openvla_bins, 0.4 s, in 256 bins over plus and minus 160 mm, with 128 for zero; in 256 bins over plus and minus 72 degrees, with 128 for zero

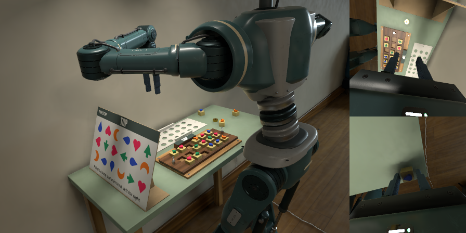R 487 10 1379, 9 91 39, 77 -32 56, 42. L -85 -105 1035, 9 91 39, -69 -23 69, 46. Base. Camera 628, -9 -91 -40

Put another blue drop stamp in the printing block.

128 128 128 128 128 128 65 128 128 128 128 128 128 107 128 128 128
